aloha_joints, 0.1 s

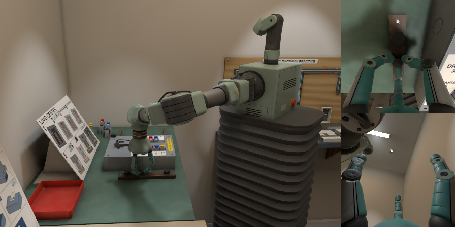R joints -19 20 -11 136 -151 -77 -24, 205 -202 345, -1 15 99, 90 -43 7, 142, tips 0 -82 147, 71 41 147, -71 41 147. L joints 87 92 -107 113 -123 85 -17, 313 512 32, 0 0 -100, 97 -26 0, 20, tips 0 17 146, 16 -9 146, -16 -9 146. Torso joints 387. Base. Camera -494 1253 604, 63 -72 -29, -75 -66 1
[1.519, 1.603, -1.866, 1.973, -2.143, 1.483, -0.301, 0.14, 0.000, 0.017, 0.146, 0.016, -0.009, 0.146, -0.016, -0.009, 0.146, -0.332, 0.358, -0.185, 2.374, -2.631, -1.348, -0.422, 1.00, 0.000, -0.082, 0.147, 0.071, 0.041, 0.147, -0.071, 0.041, 0.147, 0.387, 0.000, 0.000, 0.000]

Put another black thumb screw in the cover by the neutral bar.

[1.527, 1.607, -1.855, 1.976, -2.144, 1.505, -0.308, 0.04, 0.000, 0.003, 0.139, -0.002, 0.002, 0.135, 0.002, 0.001, 0.135, -0.333, 0.358, -0.185, 2.374, -2.630, -1.348, -0.422, 1.00, 0.000, -0.082, 0.147, 0.071, 0.041, 0.147, -0.071, 0.041, 0.147, 0.387, 0.000, 0.000, 0.000]
